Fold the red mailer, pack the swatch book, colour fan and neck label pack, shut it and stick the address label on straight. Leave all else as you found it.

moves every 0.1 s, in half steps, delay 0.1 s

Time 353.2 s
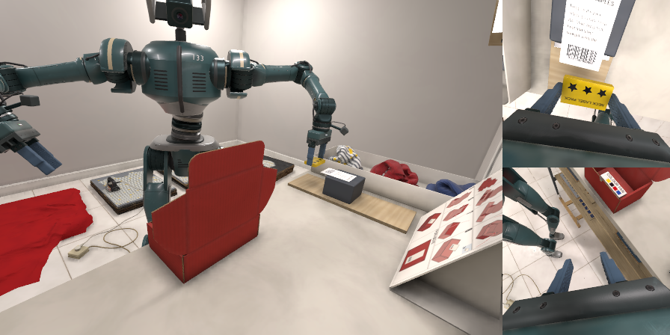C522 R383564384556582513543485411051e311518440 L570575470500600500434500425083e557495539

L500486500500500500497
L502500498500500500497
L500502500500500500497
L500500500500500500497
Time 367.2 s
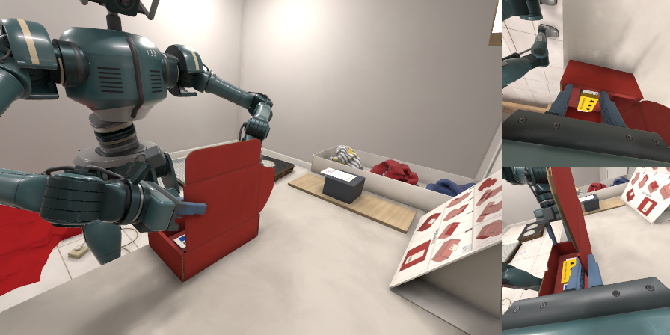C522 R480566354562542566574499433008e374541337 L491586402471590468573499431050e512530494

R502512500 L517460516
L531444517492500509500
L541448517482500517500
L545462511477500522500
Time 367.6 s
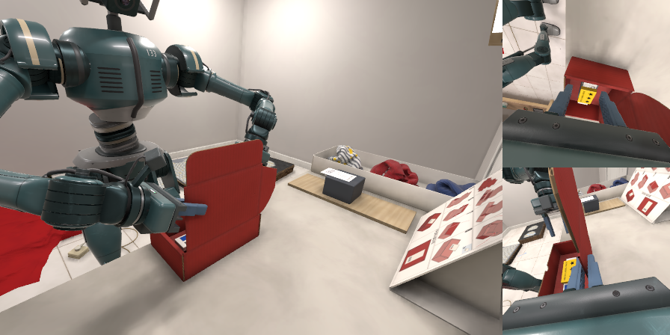C522 R480566354562541567574499432007e374542338 L495579405469589467573500431051e512527498

L542474507475500523500
L540480504475500523500
L540480504475500523500
L540482502477500524500
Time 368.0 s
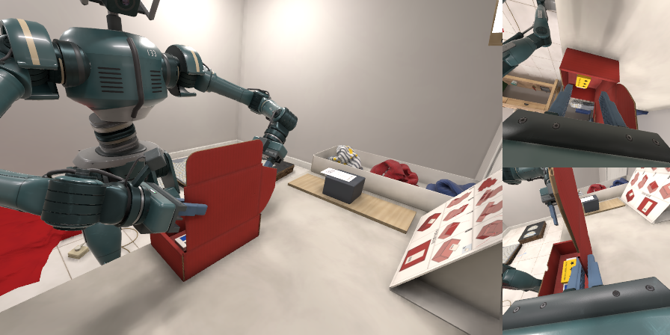C522 R480566354562541567574499432007e374542338 L505571407453573450573500431051e511527506

L543482501477500524500
L546480495475500523500
L554480487475500523500
L564482468480500518500
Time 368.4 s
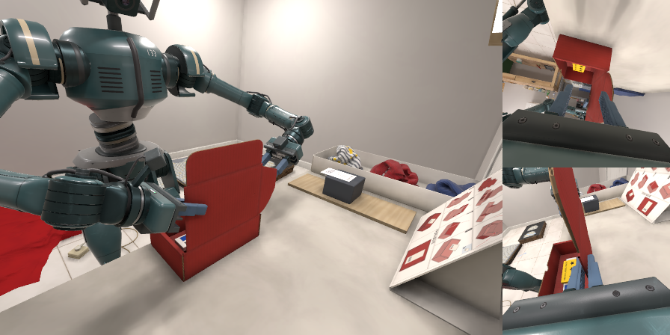C522 R480566354562541567574499432007e374542338 L515567407442553438573500431051e509531506

L571484452487500512500
L568488437495500505500
L556494428
L514504425
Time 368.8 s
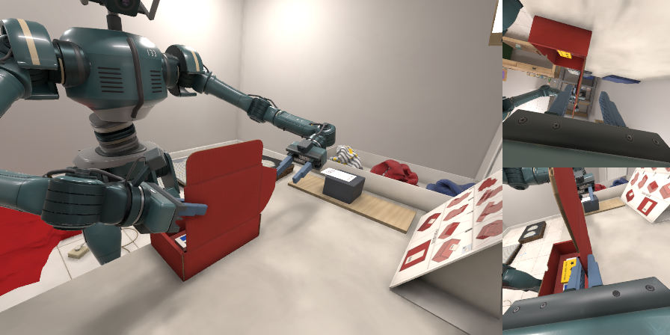C522 R480566354562541567573499432007e374542338 L530564395437542434572500431051e511533487

L472514427
L471514453
L488506481
hold
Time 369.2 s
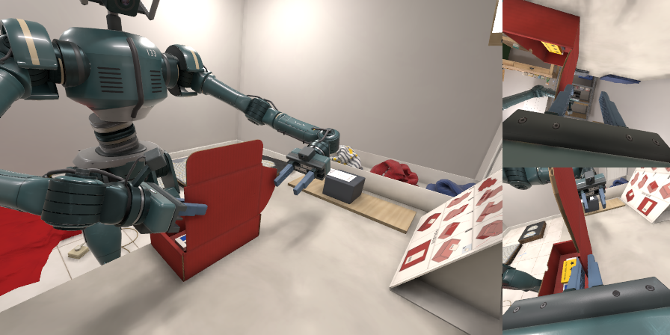C522 R480566354562541567574499432007e374542338 L527565383438542434573500431051e509532473

hold
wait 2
L502502500
hold
hold
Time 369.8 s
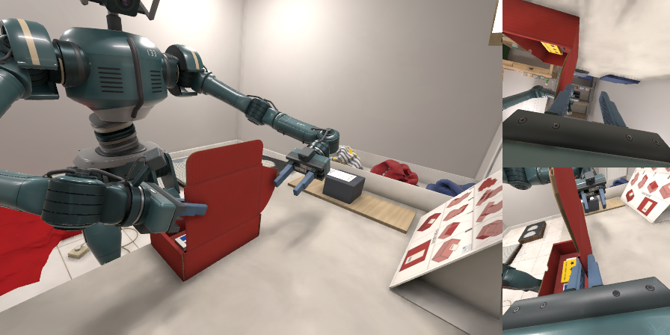C522 R480566354562541567574499432007e374542338 L527566383438543434573500431051e509532473

hold
L484500517500502500500
L467500532500504500500
L457502532
L451500520
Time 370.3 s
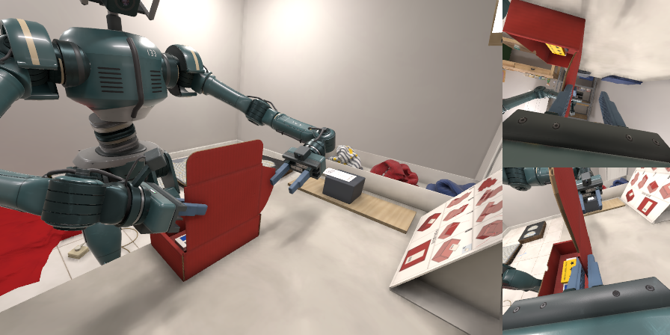C522 R480566354562541567574499432007e374542338 L524566385437543435572500431050e510534479

L444500503e500504539
L443500488
L448500475
L456500466
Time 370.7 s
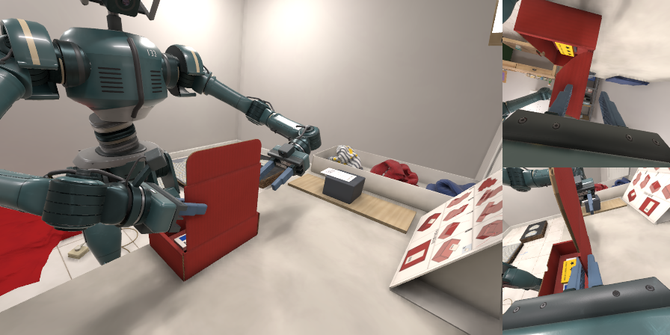C522 R480566355561541568575499433007e374542338 L512565388437543435572500430050e510536489

R500508498 L467500464
L476502466500500502486
L485502472
L492500480500498500475
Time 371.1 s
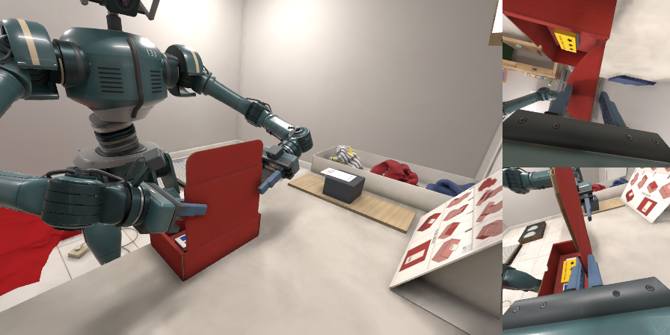C522 R480566354562541567573499432007e374542338 L505565382436543436571500430051e509537485

L495500487
L496500489500500500481
L498500489
L498500491
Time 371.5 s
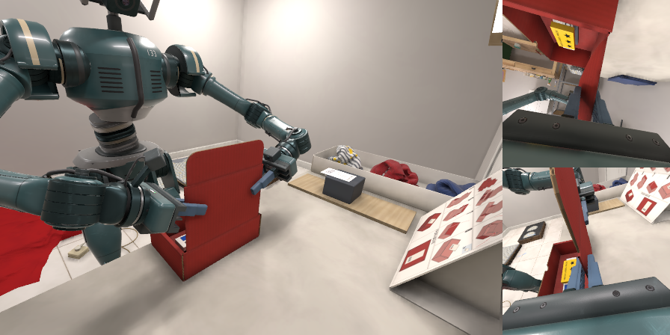C522 R480566354562541567573499432007e374542338 L503565378437542435572500430021e508537483

hold
hold
L498502498500500500494
L498502498500500500494
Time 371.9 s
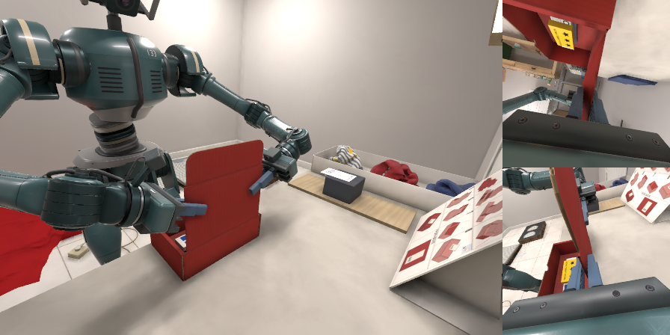C522 R480566354562541567573499432007e374542338 L503565377437542435571500430012e508537482

hold
hold
hold
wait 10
L498502500500498500527
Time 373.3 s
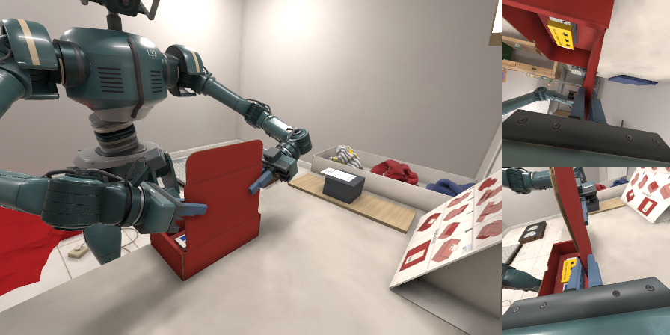C522 R480566354562541567574499432007e374542338 L503565377436542436571500430008e508537481

hold
hold
L500500498
hold
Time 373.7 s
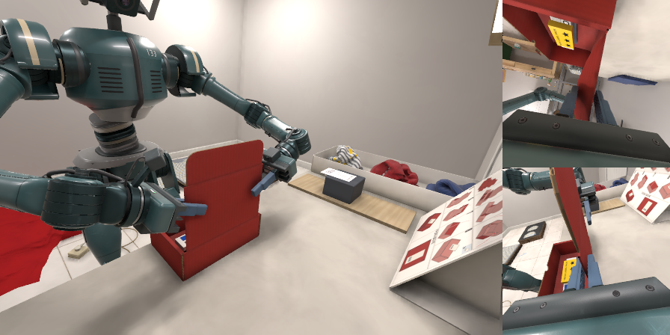C522 R480566354562541567573499432007e374542338 L503566377437542435572500430035e508537482

hold
L505498503
L527486526
L553470550
L567458553
